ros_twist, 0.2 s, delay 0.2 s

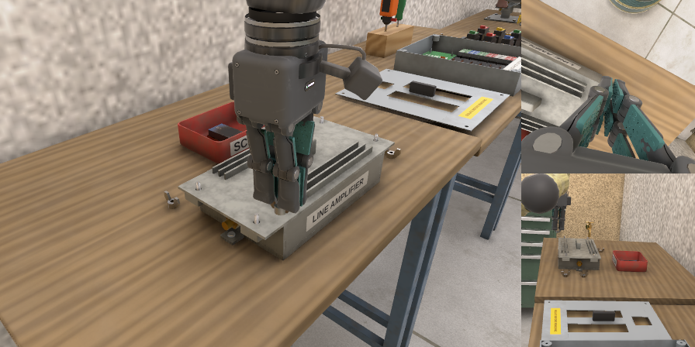R 631 -62 115, 0 0 -100, 4 100 0, 3. Camera 466 253 352, 44 -73 -52, -86 -51 -1

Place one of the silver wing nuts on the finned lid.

twist: {linear: {x: 0.032, y: 0.001, z: -0.006}, angular: {x: 0.00, y: 0.00, z: 0.00}}
gripper: {position: 0.000}
